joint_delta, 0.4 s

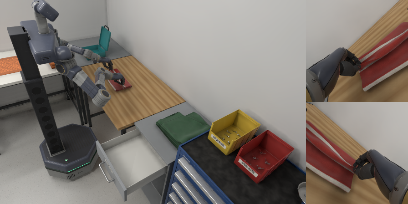R joints 56 58 -110 116 0 -67 75, 489 -127 861, 32 1 -95, 95 7 32, 0, tips 17 44 122, 22 60 126, 4 55 124, -13 52 122, -28 53 109. L joints 58 57 -106 112 6 -56 63, 507 122 862, 31 -6 -95, -93 19 -31, 0, tips 19 -48 121, 22 -61 127, 4 -49 123, -13 -49 122, -28 -51 109. Torso joints 553. Base. Camera -135 -1441 1857, 46 62 -63, 83 -55 8

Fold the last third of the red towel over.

R550463417506402522540500t503532481i498474488m501490495r500499500l500500500 L555459427508407527531500t502470481i497528488m501505497r500500500l500500500 B500500500
